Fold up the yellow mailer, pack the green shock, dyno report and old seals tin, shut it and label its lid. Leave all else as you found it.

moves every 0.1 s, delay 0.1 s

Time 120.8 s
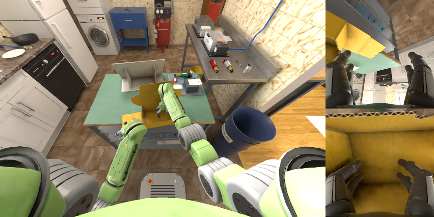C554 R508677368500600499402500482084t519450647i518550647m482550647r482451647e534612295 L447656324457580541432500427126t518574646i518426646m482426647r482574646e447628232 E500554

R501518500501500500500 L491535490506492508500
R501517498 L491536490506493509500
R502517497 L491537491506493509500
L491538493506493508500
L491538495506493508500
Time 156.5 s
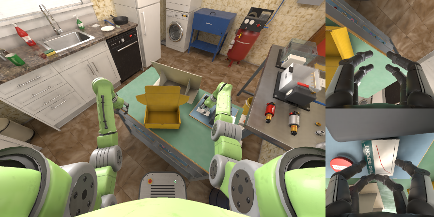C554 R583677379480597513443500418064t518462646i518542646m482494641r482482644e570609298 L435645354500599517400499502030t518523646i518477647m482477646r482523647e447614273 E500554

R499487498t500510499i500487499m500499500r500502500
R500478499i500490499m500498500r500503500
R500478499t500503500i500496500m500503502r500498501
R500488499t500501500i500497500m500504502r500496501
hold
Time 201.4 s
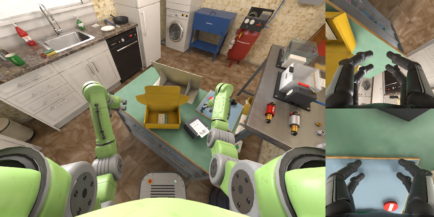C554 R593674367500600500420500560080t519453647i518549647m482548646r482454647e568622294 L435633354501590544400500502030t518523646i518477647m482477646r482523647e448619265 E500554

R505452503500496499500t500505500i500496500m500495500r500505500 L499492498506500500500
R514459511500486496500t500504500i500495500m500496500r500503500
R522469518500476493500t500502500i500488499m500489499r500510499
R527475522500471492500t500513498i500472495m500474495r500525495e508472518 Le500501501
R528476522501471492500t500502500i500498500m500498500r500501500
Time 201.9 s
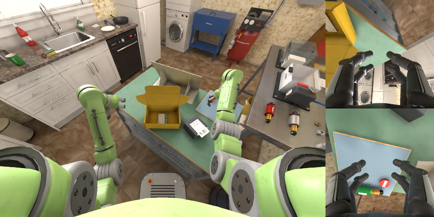C554 R601654373507600502408506539057t519461647i518535646m482534646r482467646e571612300 L435629355501585553400500502030t518523646i518477647m482477646r482523647e448622262 E500554

R529476522502471492500t500498500i500509501m500509501r500491501
R528477521502471491500r500486502
R528477521502471491500t500498500
R528478522502471491500
R529478522502470492500
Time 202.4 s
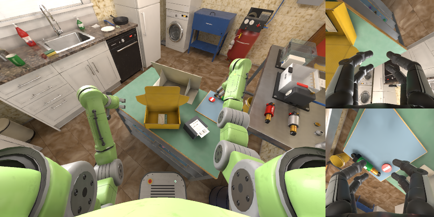C554 R616642385518598510403519487059t519462646i518538646m482537646r482463646e576600308 L435630355501585553400500502030t518523646i518477647m482477646r482523647e448623262 E500554

R529478522502470492500
R530477522502471491500
R529478522503471491500
R529477522503470492500
R527479520502472492500 L499500499
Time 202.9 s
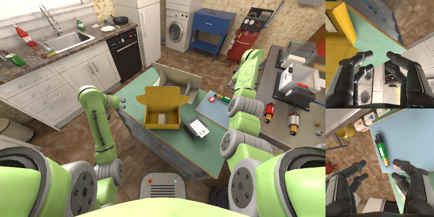C554 R632631397523594523427533440060t519462646i518538646m482537646r482462646e584587314 L435630355501585552400500502030t518523646i518477647m482477646r482523647e448623261 E500554

R517485512502483495500
hold
R499499500501499499500
hold
hold
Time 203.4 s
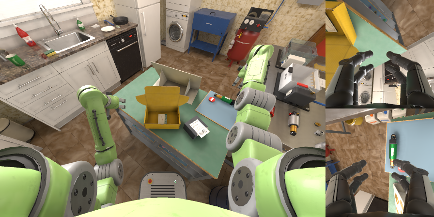C554 R638627402523593529443537427060t519462646i518538646m482537646r482462646e588579316 L435630355501585552400500502030t518523646i518477647m482477646r482523647e448623262 E500554

hold
hold
R500500498
L499499498
R499500499
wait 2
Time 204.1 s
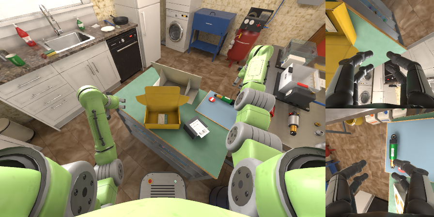C554 R638627402523593529443538427060t519462646i518538646m482537646r482462646e588579316 L435630354501585552400500502030t518523646i518477647m482477646r482523647e448623261 E500554

hold
R499501498e500501500 L499502499e499503502
R499506498e500506500 L499507499e499509502
R499514498e500513500 L499514498e500514500
R499520499e500518500 L499521499e500518498
R499520499e500519500 L499522499e500519499
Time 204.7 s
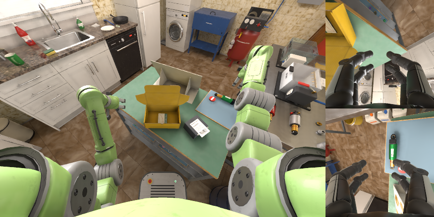C554 R638627402523593529443538427060t519462646i518538646m482537646r482462646e588579316 L435630354501585552400500502030t518523646i518477647m482477646r482523647e448623261 E500554

R499518499e500518500 L500519499e500519501
R499517498e500517500 L500518499e500519501
R499517498e500517500 L499517499e500518501
R499515498e500516501 L499516499e499517502
R499516498e500516501 L499517499e500518501
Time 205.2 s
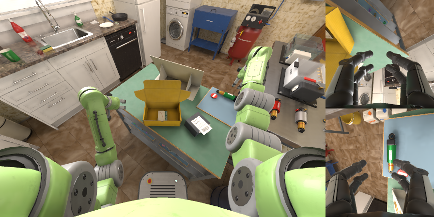C554 R639628402523593529443538427060t519462646i518538646m482537646r482462646e588580316 L435631354501585552400500502030t518523646i518477647m482477646r482523647e448623261 E500554

R499516499e500516501 L499517499e500518501
R499517499e500517501 L499518499e500518501
R499516499e500517500 L499517499e500518501
R499516498e500516500 L499517499e500518502
R499514498e500515500 L499514499e499517502
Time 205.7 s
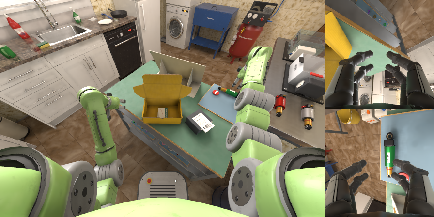C554 R639628402523593529443538427060t519462646i518538646m482537646r482462646e588581316 L435631354501585552400500502030t518523646i518477647m482477646r482523647e448624261 E500554

R499509498e500513501 L500509499e499514504
Re500507502 Le499507504
hold
hold
hold
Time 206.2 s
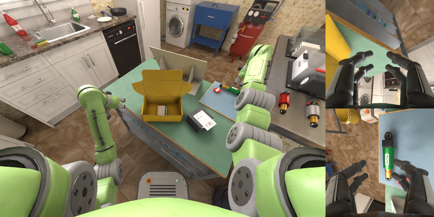C554 R639626402524593530443538427060t519462646i518538646m482537646r482462646e588579316 L435629354501585553400500502030t518523646i518477647m482477646r482523647e448623262 E500554

hold
R500517498500498500500 L499501499
R502534497500496500500
R502540496 L499500499
R501533498
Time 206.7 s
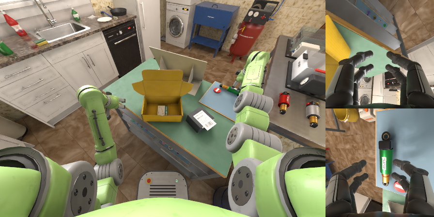C554 R639636402522593530445537425060t519462646i518538646m482537646r482462646e589582315 L435629354501585552400500502030t518523646i518477647m482477646r482523647e448623262 E500554

R499526498501500500500
R499517498
R499509498
hold
hold
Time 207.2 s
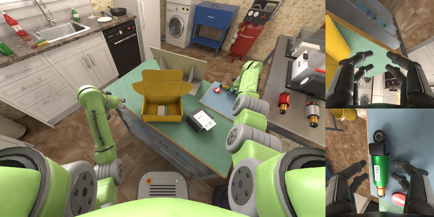C554 R639647402522593530446538425060t519462646i518538646m482537646r482462646e589587314 L435629354501585552400500502030t518523646i518477647m482477646r482523647e448623262 E500554

hold
Rt500505500i500495500m500495500r500505500
hold
Rt500505500i500495500m500495500r500505500
Rt500505500i500495500m500495500r500505500
Rt500505500i500495500m500495500r500505500
Rt500505500i500495500m500495500r500505500
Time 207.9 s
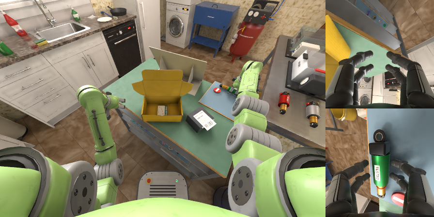C554 R639647402522593531446538425048t519468647i518533646m482532646r482468646e589588314 L435629354501585552400500502030t518523646i518477647m482477646r482523647e448623262 E500554

Rt500505500i500495500m500495500r500505500
Rt500505500i500500501m500501500r500505500
Rt500505500i500501500r500505500
Rt500499500r500505500
Rt500498500r500505500
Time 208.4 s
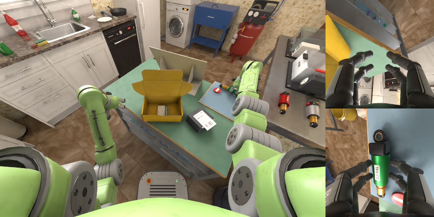C554 R639646402522593531446538425039t519476647i518530647m482530647r482475646e589588314 L435629354501585552400500502030t518523646i518477647m482477646r482523647e448623262 E500554

Rt500506498i500492498m500492498r500506498
Rt500518494i500476493m500476493r500522492
Rt500527489i500463485m500463485r500535483
Rt500528487i500460481m500460482r500539479
Ri500460482
Rt500527488r500538480
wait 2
R499497498
R499495498
